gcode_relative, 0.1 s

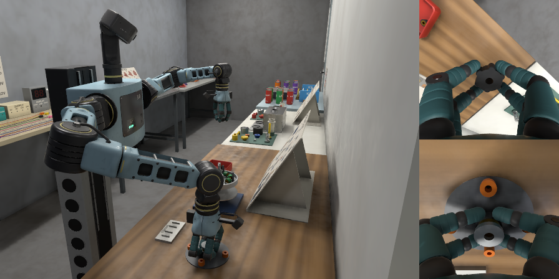R 455 -382 -6, 0 0 -100, -16 -99 0, 7, tips 19 -12 108, 19 12 108, -19 12 108, -19 -12 108. L 397 367 183, 0 0 -100, -49 87 0, 19, tips 19 15 129, 19 -19 131, -19 -14 129, -19 20 131. Base. Camera 570 -1043 517, -15 94 -30, 99 16 0

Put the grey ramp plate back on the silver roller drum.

T1 G91 G1 X0.4 Y-0.1 Z0.4 A0.0 B0.0 C0.0 S0.0
T1 M100 (thumb) 0.0 -1.1 0.7
T1 M100 (index) 0.0 1.5 1.2
T1 M100 (middle) 0.0 1.4 1.1
T1 M100 (ring) 0.0 -1.3 1.2
T2 G91 G1 X0.0 Y0.0 Z0.0 A0.0 B0.0 C0.0 S3.4
